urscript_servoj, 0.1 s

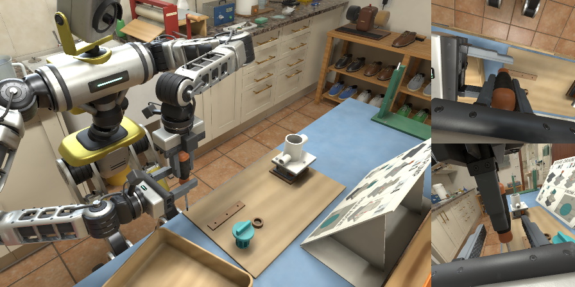R joints 48 45 -60 103 -39 41 -80, 423 -3 989, 0 100 -6, 100 0 1, 65. L joints 105 14 -93 90 105 -91 76, 422 0 1012, 0 0 -100, 0 100 0, 29. Torso joints 380. Base. Camera 881 -318 1494, -59 55 -60, 69 73 -1
servoj([0.8294, 0.7776, -1.0400, 1.8025, -0.6815, 0.7167, -1.3880]) # right
rq_move(104) # right
servoj([1.8356, 0.2413, -1.6165, 1.5700, 1.8282, -1.5919, 1.3252]) # left
rq_move(188) # left
set_torso([0.380])
set_base([0.000, 0.000, 0.0000])

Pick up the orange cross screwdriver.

servoj([1.8367, 0.2613, -1.6144, 1.5866, 1.8282, -1.5947, 1.3225]) # left
rq_move(211) # left
set_base([0.000, 0.000, 0.0002])
